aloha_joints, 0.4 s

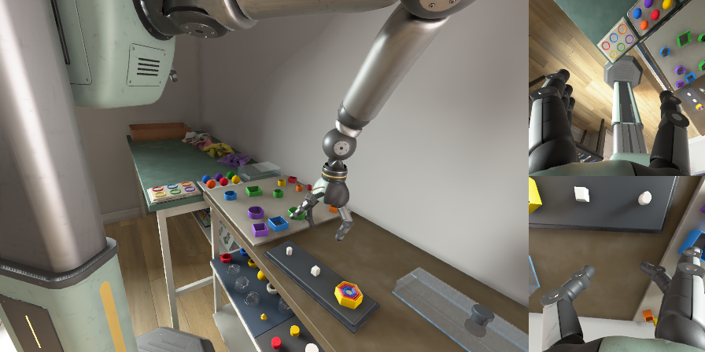R joints 80 108 -123 120 -50 -17 35, 204 -507 76, 1 1 -100, 50 87 1, 67, tips 0 -43 145, 23 95 136, 0 41 146, -23 102 130. L joints 140 31 -111 127 -69 37 -85, 394 115 441, 0 0 -100, 0 -100 0, 126, tips 0 76 145, 23 -74 147, 0 -74 147, -23 -74 147. Torso joints 853. Camera -372 -467 435, 91 21 -36, 24 -97 4
[2.437, 0.537, -1.946, 2.211, -1.199, 0.644, -1.486, 1.00, 0.000, 0.076, 0.145, 0.023, -0.074, 0.147, 0.000, -0.074, 0.147, -0.023, -0.074, 0.147, 1.398, 1.877, -2.150, 2.101, -0.865, -0.297, 0.615, 0.53, 0.000, -0.043, 0.145, 0.023, 0.095, 0.136, 0.000, 0.041, 0.146, -0.023, 0.102, 0.130, 0.853]

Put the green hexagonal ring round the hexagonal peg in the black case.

[2.440, 0.538, -1.944, 2.211, -1.201, 0.647, -1.486, 1.00, 0.000, 0.076, 0.145, 0.023, -0.074, 0.147, 0.000, -0.074, 0.147, -0.023, -0.074, 0.147, 1.420, 1.575, -2.095, 2.056, -0.943, -0.292, 0.831, 0.53, 0.000, -0.043, 0.145, 0.023, 0.100, 0.131, 0.000, 0.042, 0.146, -0.023, 0.102, 0.129, 0.852]
